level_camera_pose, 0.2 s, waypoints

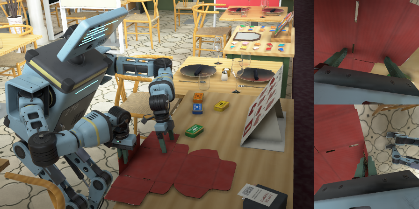R -171 859 1340, 0 100 8, -95 -2 32, 9. L 17 896 1521, 18 98 -6, 31 0 95, 110. Base. Camera 1692, -2 42 91, 100 4 0
R457715585500600508405498532009 L504724630518598494531500595110 B500500500

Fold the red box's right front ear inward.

R458713585500600509405497530000 L504728631517598495531500595110
